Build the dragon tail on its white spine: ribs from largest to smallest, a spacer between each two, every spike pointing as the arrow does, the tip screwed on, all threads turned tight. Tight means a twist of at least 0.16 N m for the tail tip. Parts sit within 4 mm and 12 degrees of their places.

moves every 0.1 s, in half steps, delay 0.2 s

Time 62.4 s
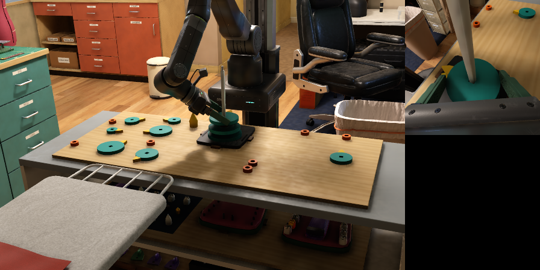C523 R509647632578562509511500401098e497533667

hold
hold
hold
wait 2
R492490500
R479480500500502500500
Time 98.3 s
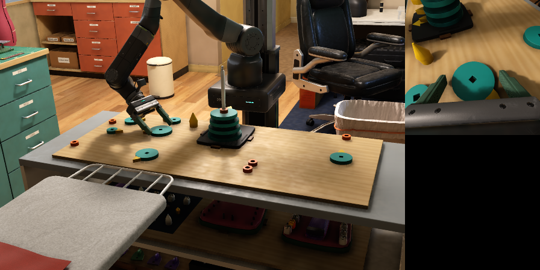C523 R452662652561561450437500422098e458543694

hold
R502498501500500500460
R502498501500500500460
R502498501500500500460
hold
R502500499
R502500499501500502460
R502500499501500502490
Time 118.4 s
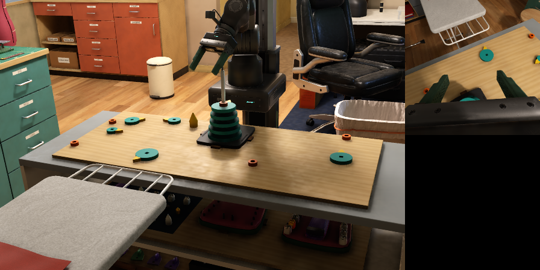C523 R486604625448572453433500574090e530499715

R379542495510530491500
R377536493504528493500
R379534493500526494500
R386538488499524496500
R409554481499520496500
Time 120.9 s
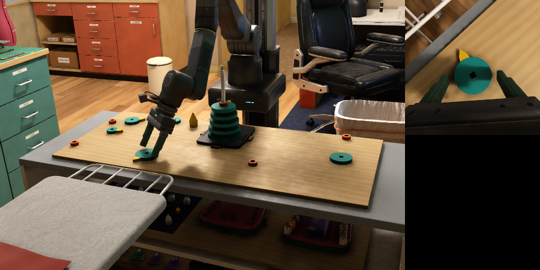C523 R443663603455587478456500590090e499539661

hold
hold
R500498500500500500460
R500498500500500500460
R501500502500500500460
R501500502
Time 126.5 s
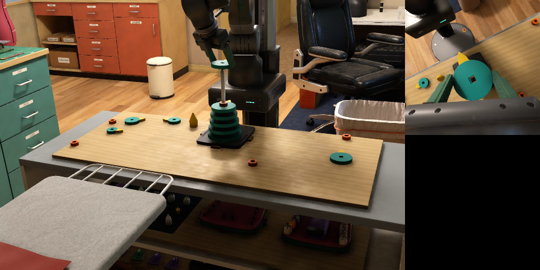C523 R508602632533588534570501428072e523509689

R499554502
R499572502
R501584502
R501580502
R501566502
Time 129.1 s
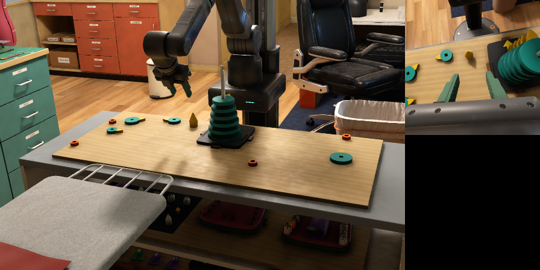C523 R467629643521582554591505458049e502527671

R393538555514466498500
R393538555514466498500
R393538555514468498500
R395538553514468498500
R395538553514466498500
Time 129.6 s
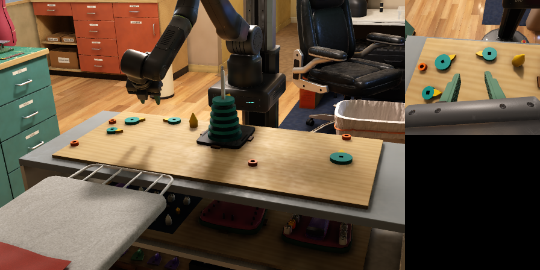C523 R439639658505573568599505487044e487538668

R395538553514466498500
R398538549514468498500
R405536545514470498500
R425534541510476497500
R448530536506484498500
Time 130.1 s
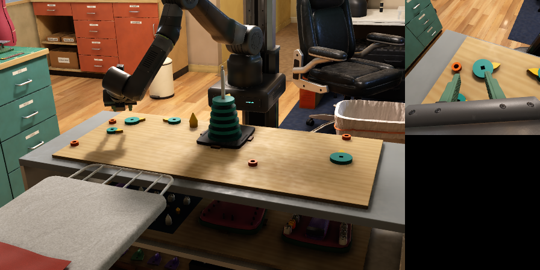C523 R411649671487564576599501515044e473551669

R473524527504490501500
R488518516
R498508509
hold
hold
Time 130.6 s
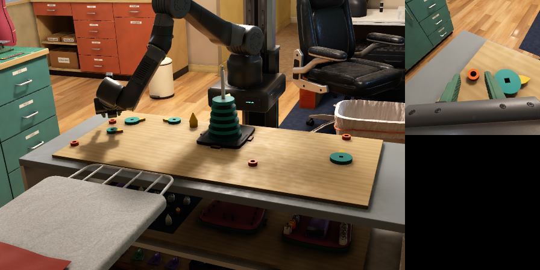C523 R404655678482561577597500523044e468555670

R502498499
hold
hold
hold
R504498501
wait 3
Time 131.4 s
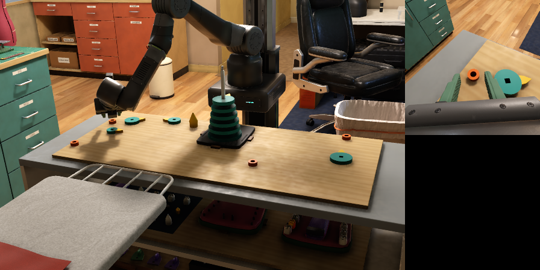C523 R404655677482561577597500523044e468555670

R500508508
R499518517
R495528526
R494530529
R497526526
R499516517
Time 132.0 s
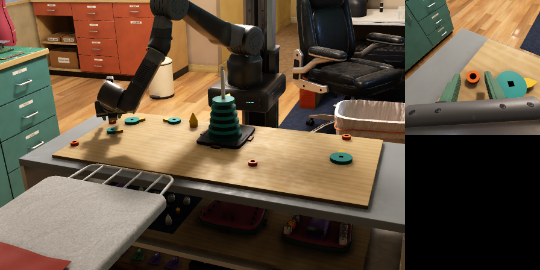C523 R403660682482561577597500523044e465557671

R500508508
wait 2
R502496499500500500460
R502498501500500500460
R502498501500500500460
hold
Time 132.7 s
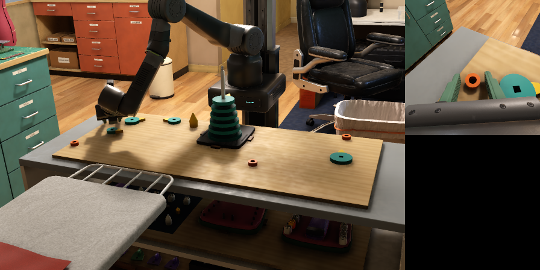C523 R402663684482561577597500523044e464559672

R502498501500500500474
hold
hold
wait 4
R502484501
R504468499
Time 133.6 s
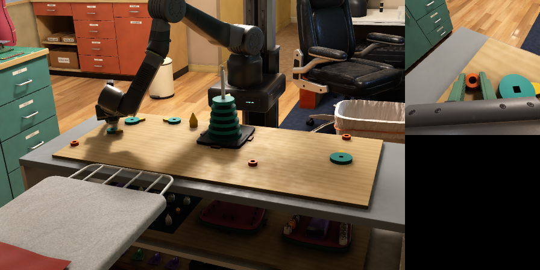C523 R402663684482561577597500523025e464559672

R518444490500496500500
R535428479500490500500
R559418466500484500500
R575420457499480498500
R584422452499476498500
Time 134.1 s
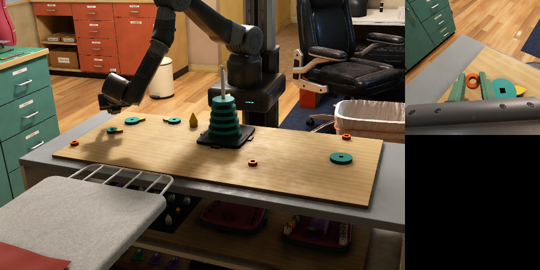C523 R409648680476562575595500530025e473546673

R586424453499476498500
R586424453499476498500
R586424451499476498500
R588426451499476498500
R590428452499474498500
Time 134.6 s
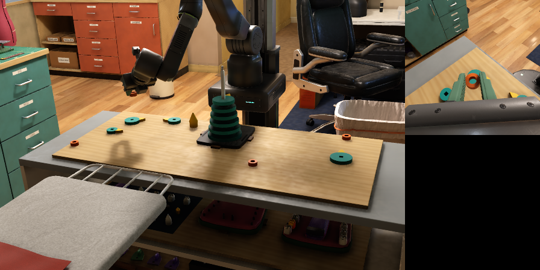C523 R431628666461563568586499551025e496526675

R591432454499472498500
R592436453499470498500
R597440454500468500500
R600442457500466500500
R601444461500466500500
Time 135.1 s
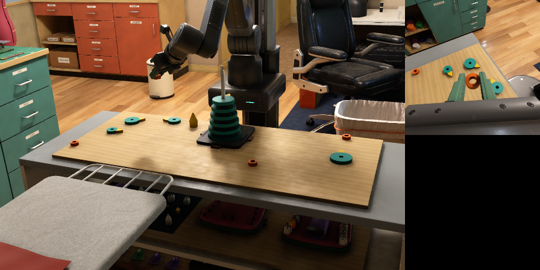C523 R456610652444563554569498573025e518514683

R603448461501464502500
R605454460501462502500
R607462460499462502500
R607472460499464502500
R602480459500466500500
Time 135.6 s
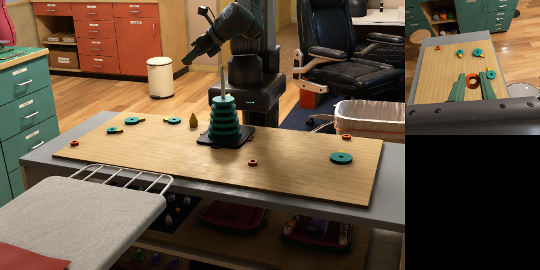C523 R484597641428562532540499592025e536506694

R588492465500470500500
R570502475500476500500
R543510485500486500500
R523512493499494498500
R506510498
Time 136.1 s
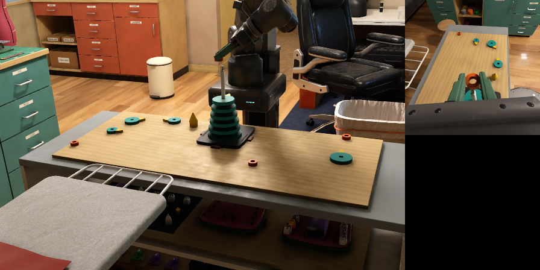C523 R505596632422561514517499599025e545505696

hold
R499500502
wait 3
R497498503
R495500504
R497500503498498501500
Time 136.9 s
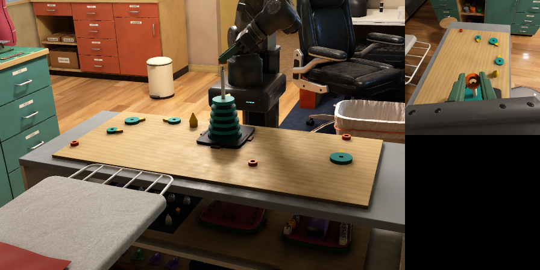C523 R506597632422562513516499599025e545506696

hold
R499498502500500500500
hold
R499502502
R499510502
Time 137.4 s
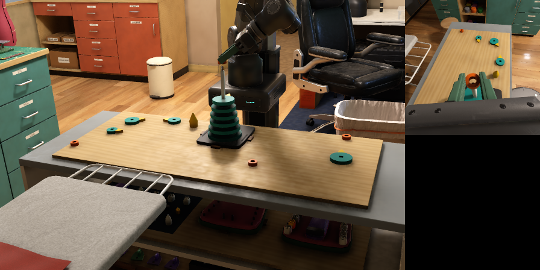C523 R505597632422562513516500599025e545506696

R501516502
R500520500
R499522502
R499524502
R499530502
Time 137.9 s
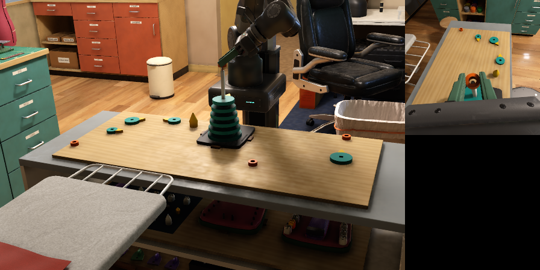C523 R505601632422562513516500599025e546507694

R499544502
R499560502
R501572502
R501572502
R499562502
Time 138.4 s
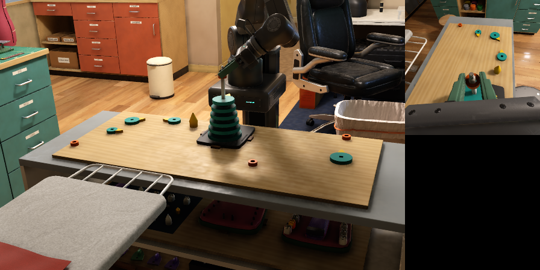C523 R505613632422561513516500599025e548512685

R499546502
R499530502
R499516502500500500519
R499506502
hold
